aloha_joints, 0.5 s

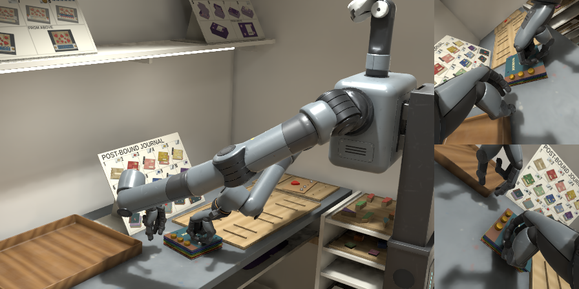R joints 61 -9 -101 58 25 -72 114, 494 208 41, 4 1 -100, 99 -13 4, 0, tips 17 38 105, 24 52 106, 6 44 69, -13 40 62. L joints 43 47 -54 37 -62 68 77, 601 309 84, 0 0 -100, -18 98 0, 29, tips 17 -24 124, 26 -70 125, 6 -70 124, -13 -40 67. Torso joints 777. Base. Camera -352 1505 806, 50 -82 -27, -85 -53 3
[0.754, 0.826, -0.934, 0.648, -1.089, 1.195, 1.348, 0.31, 0.017, -0.024, 0.124, 0.026, -0.070, 0.125, 0.006, -0.070, 0.124, -0.013, -0.040, 0.067, 1.063, -0.155, -1.756, 1.013, 0.437, -1.248, 1.986, 0.00, 0.017, 0.038, 0.105, 0.024, 0.052, 0.106, 0.006, 0.044, 0.069, -0.013, 0.040, 0.062, 0.777, 0.000, 0.000, 0.000]

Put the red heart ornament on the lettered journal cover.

[0.757, 0.823, -0.935, 0.641, -1.089, 1.198, 1.346, 0.31, 0.017, -0.024, 0.124, 0.026, -0.070, 0.125, 0.006, -0.070, 0.125, -0.013, -0.040, 0.066, 1.093, -0.120, -1.722, 1.092, 0.451, -1.301, 1.971, 0.12, 0.017, 0.027, 0.108, 0.026, 0.065, 0.109, 0.006, 0.044, 0.075, -0.013, 0.040, 0.066, 0.777, 0.000, 0.000, 0.000]
